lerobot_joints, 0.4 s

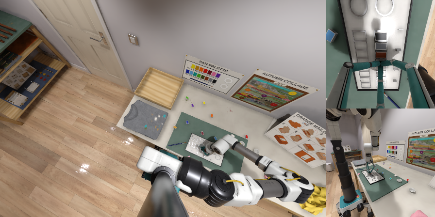R joints 61 69 -111 119 -124 50 94, 253 -237 839, 1 14 -99, -85 52 6, 1, tips 0 -8 197, 6 3 197, -5 2 198. Torso joints 540. Base. Camera 24 13 2038, 33 15 -93, 40 -92 -1
{"j1.pos": 61.1, "j2.pos": 68.7, "j3.pos": -110.8, "j4.pos": 119.3, "j5.pos": -124.1, "j6.pos": 49.5, "j7.pos": 93.8, "grip.pos": 0, "thumb_x.pos": 0.0, "thumb_y.pos": -8.2, "thumb_z.pos": 197.3, "index_x.pos": 6.0, "index_y.pos": 3.0, "index_z.pos": 196.9, "middle_x.pos": -4.5, "middle_y.pos": 2.4, "middle_z.pos": 197.8, "t1.pos": 539.6, "forward.pos": 0.0, "left.pos": 0.0, "turn_left.pos": 0.0}

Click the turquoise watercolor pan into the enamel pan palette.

{"j1.pos": 66.6, "j2.pos": 73.7, "j3.pos": -111.9, "j4.pos": 115.8, "j5.pos": -112.1, "j6.pos": 49.9, "j7.pos": 65.2, "grip.pos": 12, "thumb_x.pos": 0.0, "thumb_y.pos": -17.6, "thumb_z.pos": 199.7, "index_x.pos": 15.5, "index_y.pos": 8.9, "index_z.pos": 199.4, "middle_x.pos": -15.6, "middle_y.pos": 9.3, "middle_z.pos": 199.8, "t1.pos": 539.9, "forward.pos": 0.2, "left.pos": 0.0, "turn_left.pos": 0.0}
